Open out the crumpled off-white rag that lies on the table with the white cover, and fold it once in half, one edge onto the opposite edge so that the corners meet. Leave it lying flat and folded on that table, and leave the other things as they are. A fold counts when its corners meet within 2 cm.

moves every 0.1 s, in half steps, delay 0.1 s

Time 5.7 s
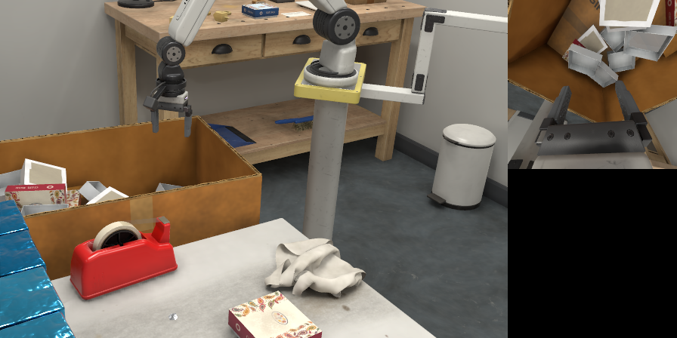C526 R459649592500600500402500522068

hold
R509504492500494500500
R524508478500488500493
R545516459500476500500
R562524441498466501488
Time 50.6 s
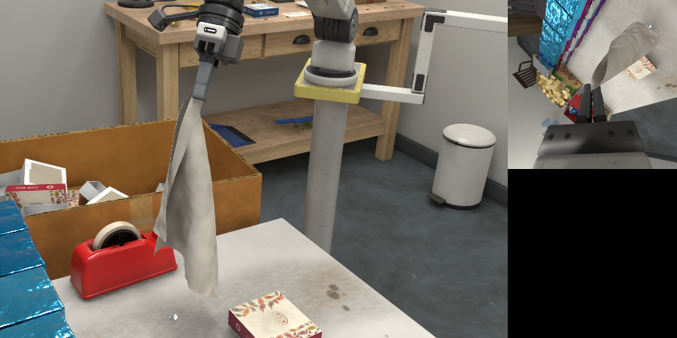C526 R484581465479585451517552583002

hold
hold
hold
hold
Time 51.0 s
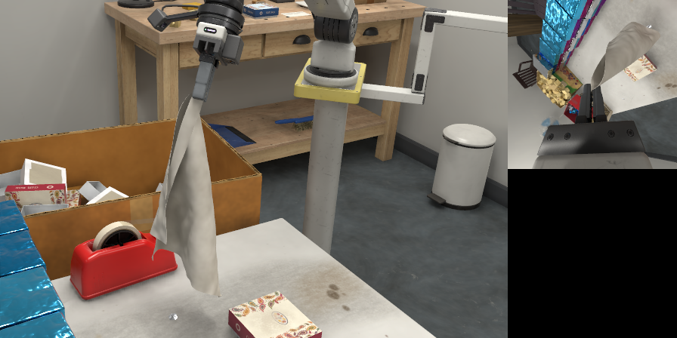C526 R484581465479585451517552583002

hold
hold
hold
hold
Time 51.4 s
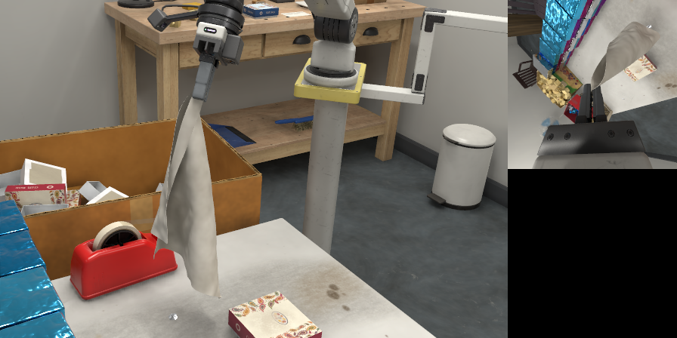C526 R484581465479585451517552583002

hold
hold
hold
hold
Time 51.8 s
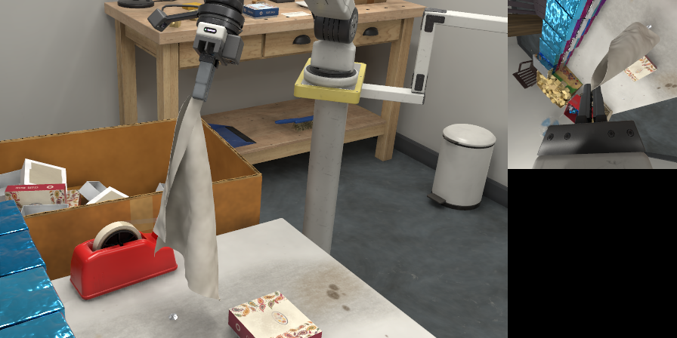C526 R484581465479585451517552583002

hold
hold
R502500499503492505500
R502500499505482511500
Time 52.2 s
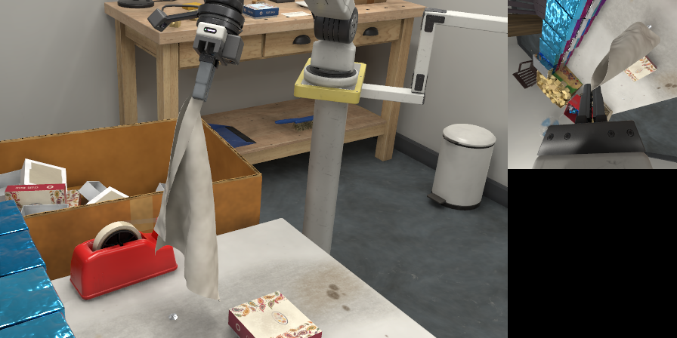C526 R484581465479585451516552584002

R503502498508470516500
R504502500510464520500
R504502500509460523500
R504502500509458523500
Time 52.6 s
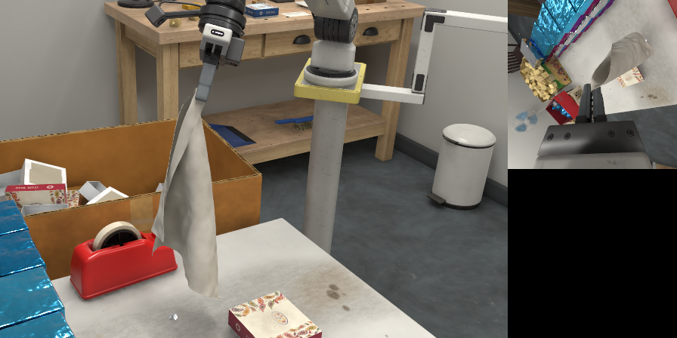C526 R485582465479585452490547587002

R504502500510456524500
R506502499510456524500
R505502497510458524500
R503504498510458524500
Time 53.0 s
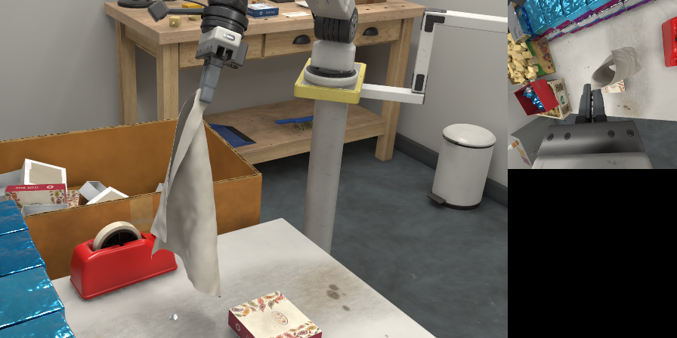C526 R486582465480585451455537582002

R504504500510458524500
R504502500509460523500
R504500500509468518500
R502500499506478513500
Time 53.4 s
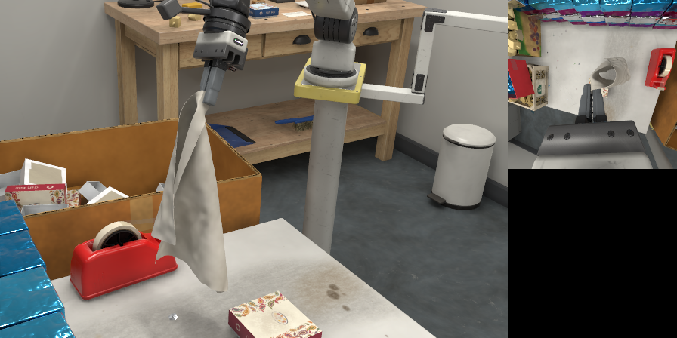C526 R487583464480585451428521566002

R502502499
R500502500501496502500
hold
R500500500
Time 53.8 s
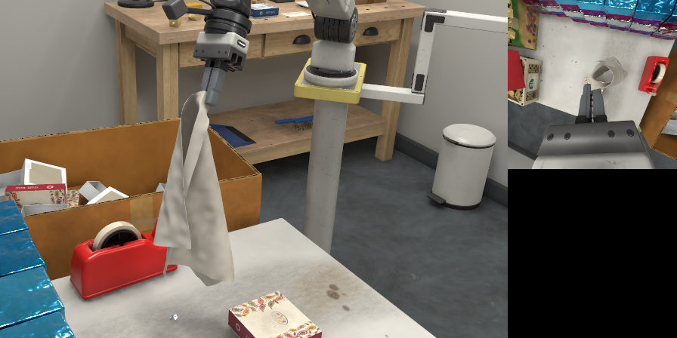C526 R487583464480585451423517561002

hold
hold
hold
hold
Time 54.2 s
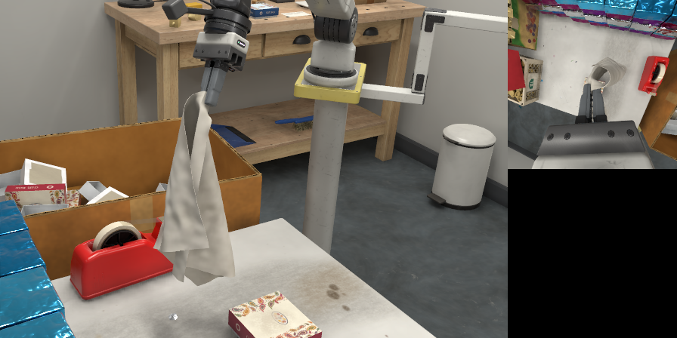C526 R487583464480585451423517561002

hold
hold
hold
hold
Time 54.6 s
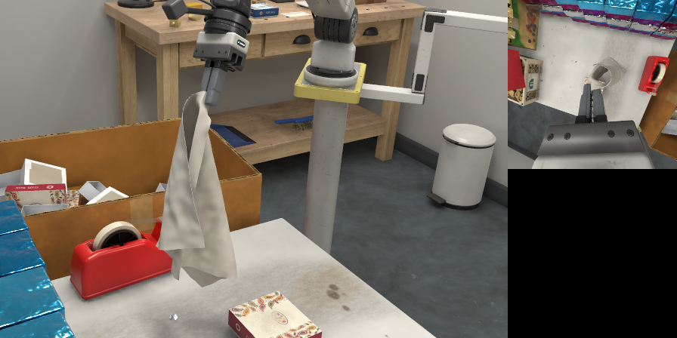C526 R487583464480585451423517561002

hold
hold
hold
hold
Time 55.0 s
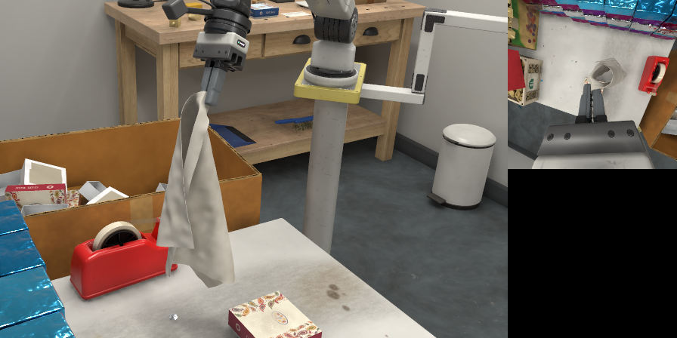C526 R487583464480585451423517561002

hold
hold
hold
hold
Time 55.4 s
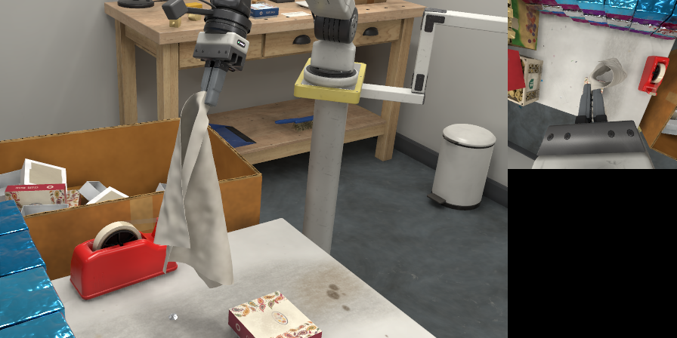C526 R487583464480585451423517561002

hold
hold
hold
hold
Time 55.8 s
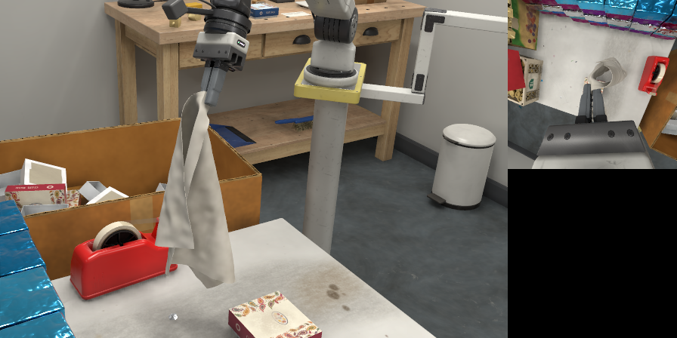C526 R487583464480585451423517561002

hold
hold
hold
hold
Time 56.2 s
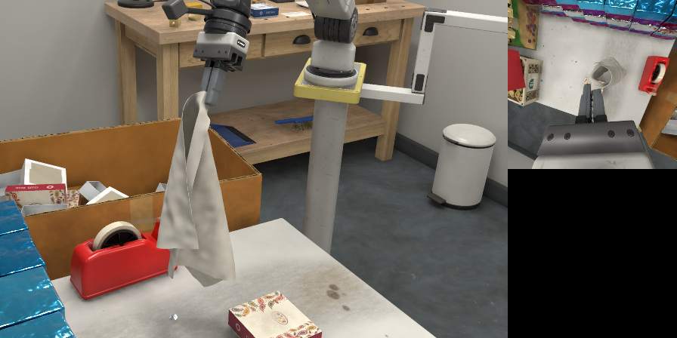C526 R487583464480585451423517561002

hold
hold
hold
R500502500499502498500
R500514496497510495500
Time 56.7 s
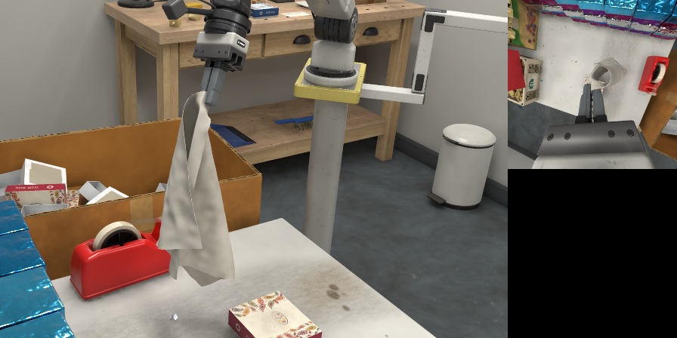C526 R487583464480585451423517561002

R498530492495520489500
R500550496494530483500
R501558502494538478500
R507556519507530477500
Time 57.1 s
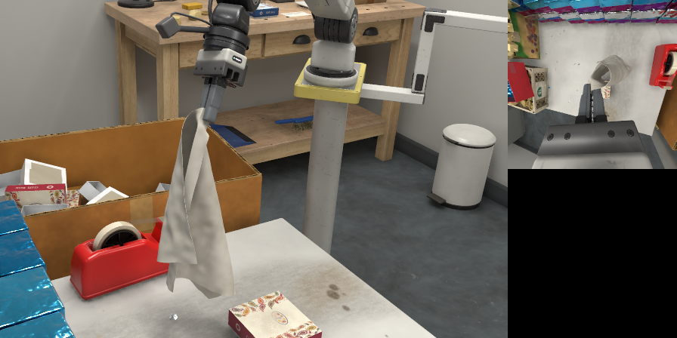C526 R487591463480585451436526573002

R515548536524518478500
R521538557539510479500
R529530574547504481500
R532528583549500480500
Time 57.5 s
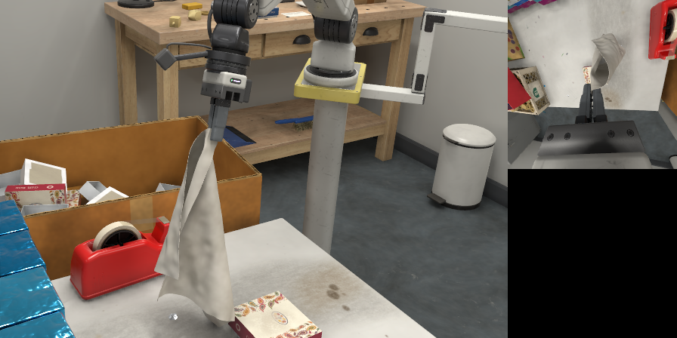C526 R490600473488595472451519585002

R533532585547500481500
R528534577532500487500
R525536567515500493500
R524538563505500497500
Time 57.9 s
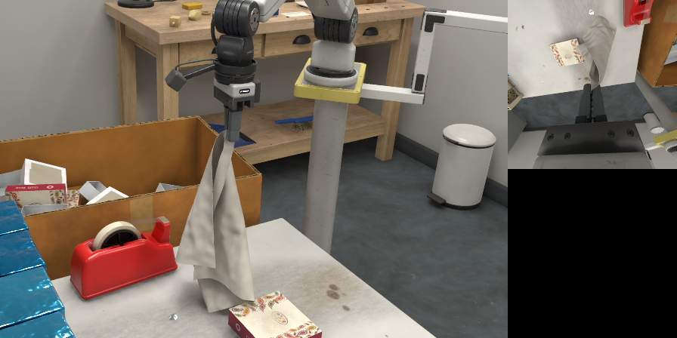C526 R497607489499600498452501588002

R526546566
R529554574
R529560578
R529564578
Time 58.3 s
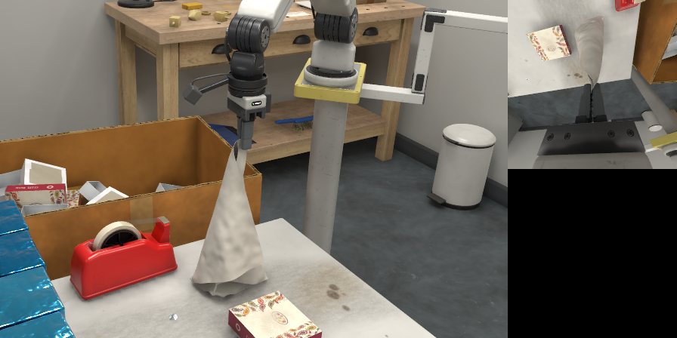C526 R502618504500600500452500588002

R528568577
R528572572
R527576570
R526578569
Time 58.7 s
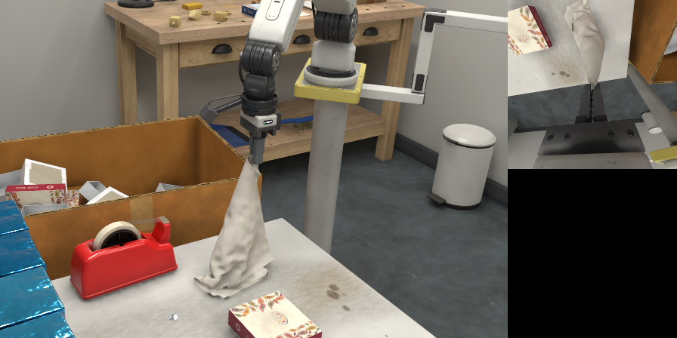C526 R508633520500600500452500587002

R525578567
R526578566
R526578566
R525580564
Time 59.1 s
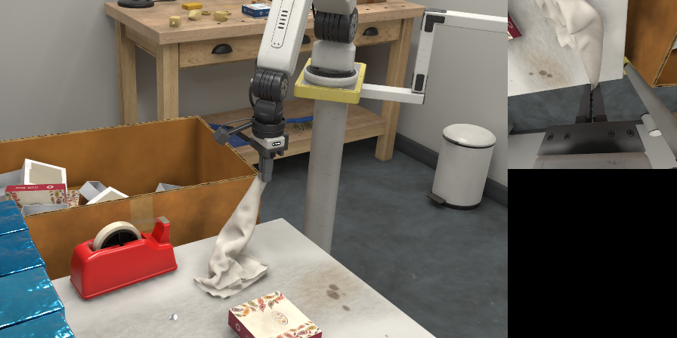C526 R514649535500600500452500587002

R525582564
R524582563
R524580563
R524580563
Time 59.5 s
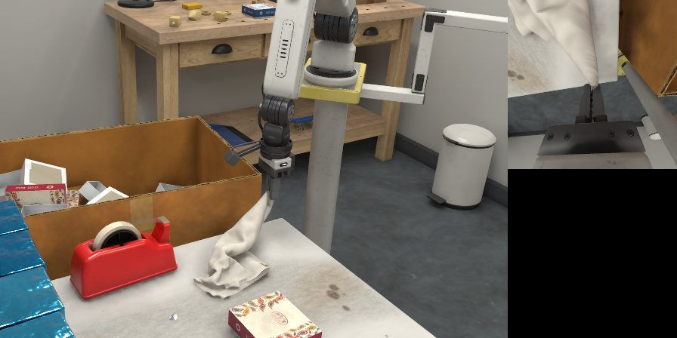C526 R519667548500600500452500587002

R524580563
R523574561
R519558550
R513542537500500500500
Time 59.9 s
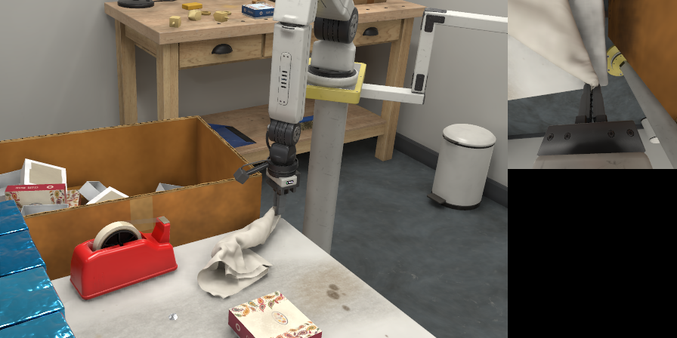C526 R524683561500600500451500587002

R507522519
hold
R500500500
hold
